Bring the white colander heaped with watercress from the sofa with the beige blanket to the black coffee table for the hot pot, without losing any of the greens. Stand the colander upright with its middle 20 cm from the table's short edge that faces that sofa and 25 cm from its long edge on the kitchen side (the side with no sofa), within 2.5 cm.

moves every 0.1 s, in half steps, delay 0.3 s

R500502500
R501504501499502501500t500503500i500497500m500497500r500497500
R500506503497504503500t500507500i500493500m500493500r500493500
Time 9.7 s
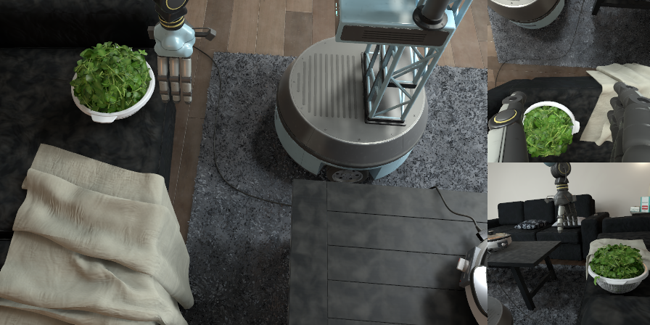C562 R458746452500600500490500400153t500408676i530590678m500590678r470590678e525598499

R499508507495508506500t500510500i500490500m500490500r500490500
R498512511490514510500t500510499i500490499m500490499r500490499
R498516514486520515500t500509499i500490499m500490499r500490499
R498518517482524516500t500508500i500490500m500490500r500490500
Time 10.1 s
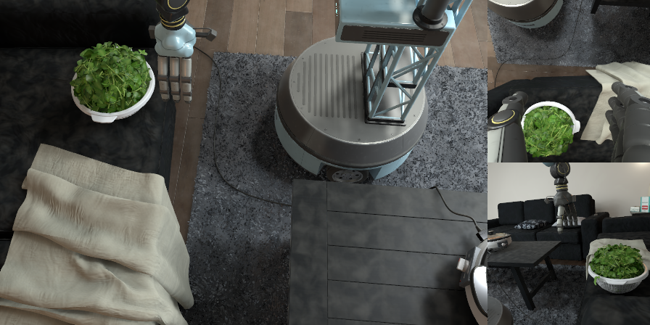C562 R458747453498600499489498401149t500413677i530585679m500585679r470585679e526597500

R496520519481526518500t500507500i500489500m500489500r500489500
R498522520481528520500t500507500i500489500m500489500r500489500
R499524518481528520500t500507500i500489500m500489500r500489500
R499524518481528520500t500507499i500489500m500489500r500489500
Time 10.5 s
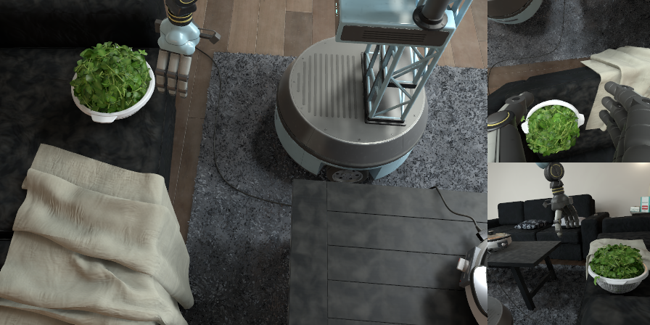C562 R457750455487599489475486404125t500423676i530572678m500572678r470572678e528595502

R496524521482526519500t500508499i500488500m500488500r500488500
R496526519482526519500t500509499i500488500m500488500r500488500
R495526520479528519500t500510500i500488500m500488500r500488500
R496526521479528519500t500510500i500489500m500489500r500489500
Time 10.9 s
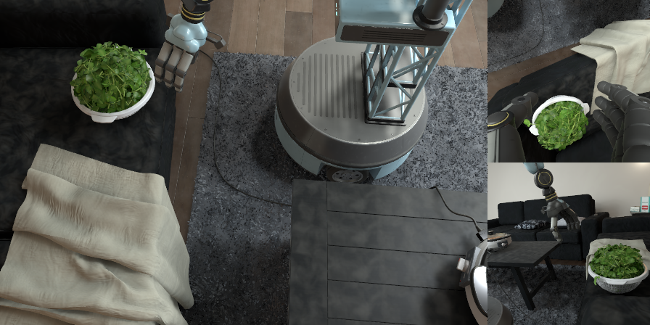C562 R456754459470593480459469414104t500431676i530558678m500558678r470558678e529594504

R496528521482526519500t500510500i500488500m500488500r500488500
R496530521482526519500t500510500i500488500m500488500r500488500
R495530520481528520500t500510500i500488500m500488500r500488500
R495530523481528520500t500511500i500489500m500489500r500489500
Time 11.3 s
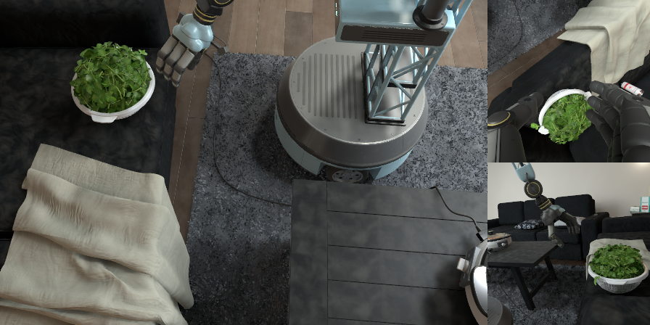C562 R455759463454585475449452429080t500442676i530544678m500544678r470544678e527596504

R495532523482528519500t500512500i500495500m500495500r500495500
R494534524482528519500t500512500i500496500m500496500r500496500
R494534524481528520500t500512500
R494536524481526520500t500512500i500498500m500498500r500498500
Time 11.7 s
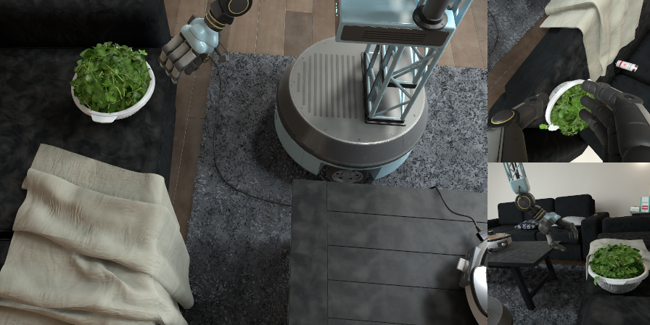C562 R453764468438575475444436447054t500453676i530531678m500531678r470531678e519602503

R492538529481528520500t500503499i500497499m500497499r500497499
R491540530482528519500t500511497i500492498m500492498r500492498
R490540529482526519500t500502500i500499500m500499500r500499500
R491540527485524519500t500503500i500500501m500500501r500500501
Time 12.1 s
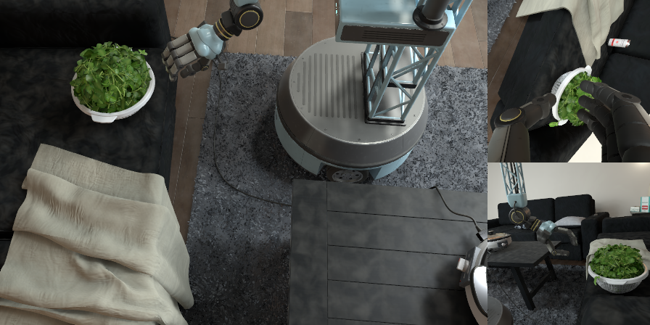C562 R452771473424562480445423468039t500466676i530528678m500528678r470528678e507613502

R492538526486522517500t500509498i500497500m500497500r500497500
R494532521488518513500t500500501i500502501m500502501r500502501
R495524517492512509500
R496516513495508506500
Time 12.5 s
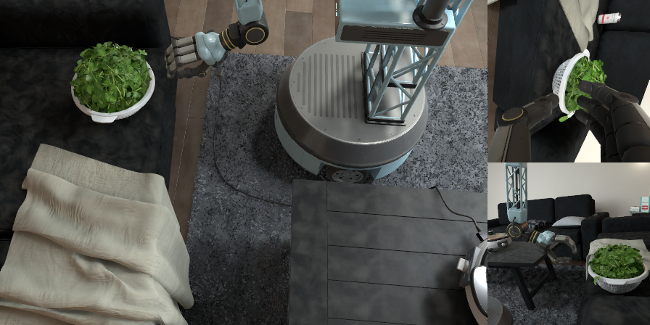C562 R450778479414550488452413487032t500470675i530525678m500525678r470525678e495630500

R499510507i500502500m500502500r500502500
hold
hold
hold
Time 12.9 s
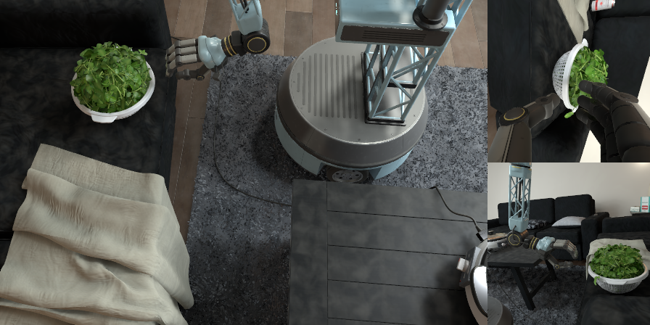C562 R449782483411544492456410496032t500471676i530526678m500526678r470526678e489640500

hold
hold
hold
R499504501
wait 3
R483514498
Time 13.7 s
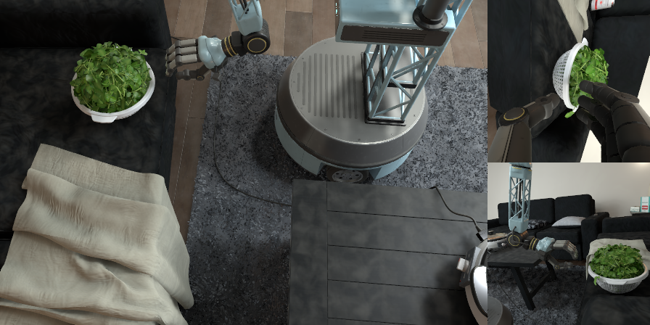C562 R449783483411544492456410496033t500471676i530527678m500527678r470527678e489641500

R466526498
R453536497
R452538499
R452534496
R456528497t500502500i500498500m500498500r500498500
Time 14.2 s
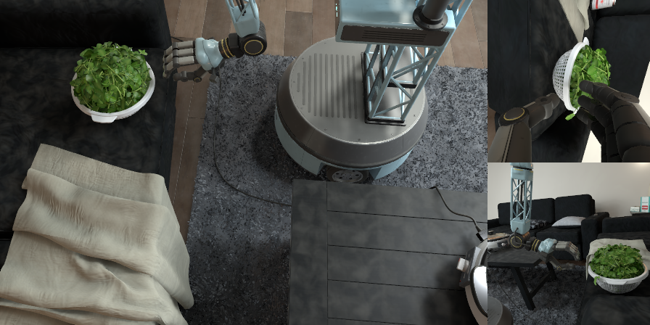C562 R445785483411544492456410496033t500471676i530527678m500527678r470527678e488644500

R462518497500500500500t500505500i500495500m500495500r500495500e499498513
R467514497i500495500m500495500r500495500
R474512498t500505500i500495500m500495500r500495500
R480512498t500505500i500495500m500495500r500495500
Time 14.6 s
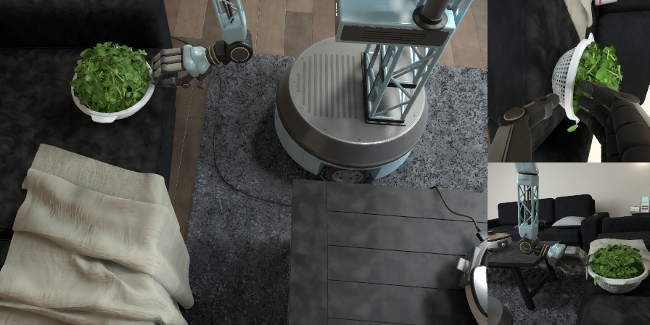C562 R435792482410544492456410496033t500471676i530527678m500527678r470527678e485649501

R484512499t500505500i500495500m500495500r500495500
R487512499t500505500i500495500m500495500r500495500
R490514499t500505500i500499500m500501500r500499500
R492516500t500505500i500500499r500500499
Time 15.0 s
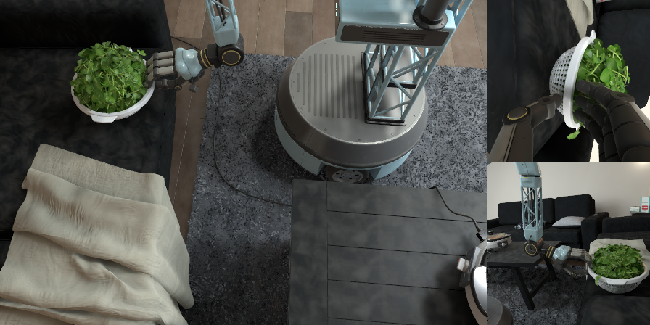C562 R429794482410544493456410496021t500476676i530521678m500520678r470521678e484652502

R494514500t500505500m500502500
R494510500t500507497i500491497m500493498r500491497
R494510500t500515492i500483495m500487496r500484495
Rt500523488i500478493m500482494r500479493
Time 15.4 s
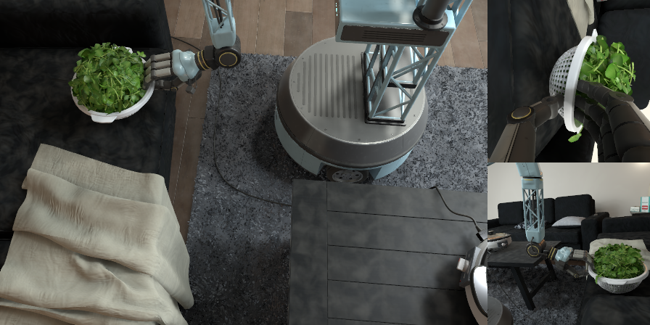C562 R427796482410544493457410496013t500482676i530522679m500518678r470521679e483654502

Rm500485494
Ri500481493m500487495
Rm500488495
hold
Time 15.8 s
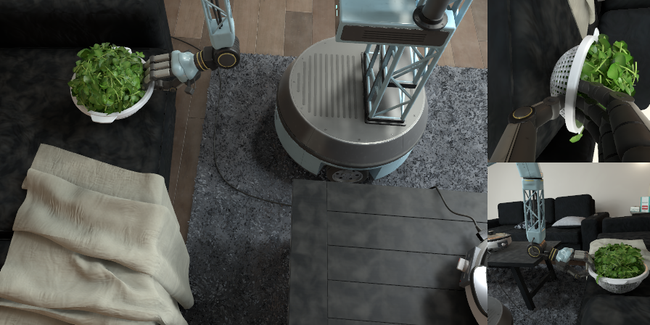C562 R427797482410544493456410496007t500485674i530520678m500515677r470520678e483654502

hold
R497502500
R497494500
R497482500
R497470500
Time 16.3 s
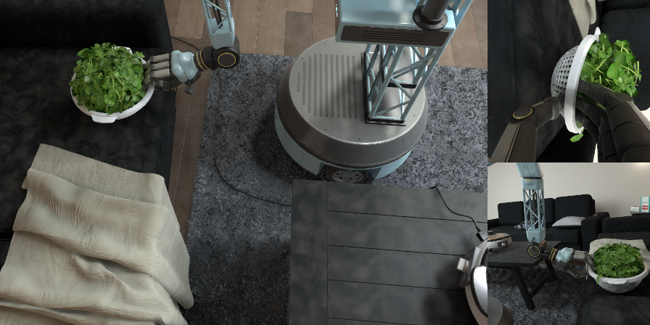C562 R427797482411545492456411496005t500485674i530519678m500514677r470519678e483654502

R500456500
R501450501500500506500
R500456500
R500472500
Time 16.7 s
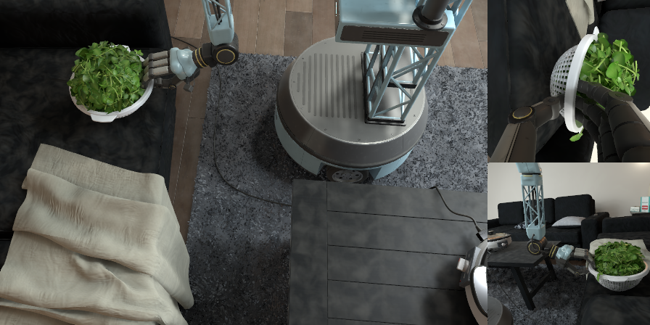C562 R426793482411545493455411496006t500485674i530519678m500514677r470519678e484650503

R500488500
hold
hold
R500500500499500507500
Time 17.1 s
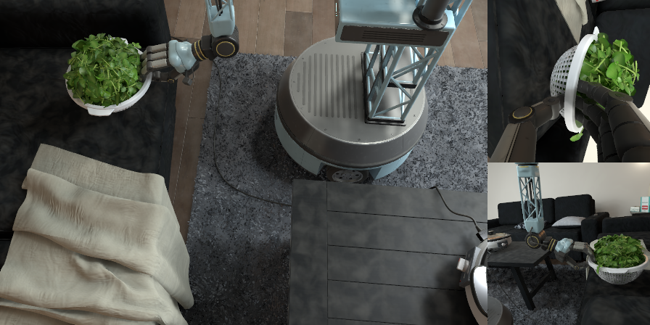C562 R427785482411545493455411496006t500485674i530519678m500514677r470519678e488642503

hold
hold
R504488493499498504500
R505478486499496504500
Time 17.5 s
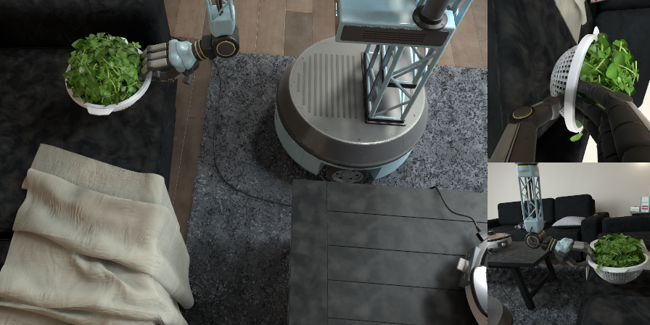C562 R426785482411544493456410496006t500485674i530519678m500514677r470519679e488642504

R510472471500492503500
R517476458499488501500
R525476441497484503500
R530478430499480504500
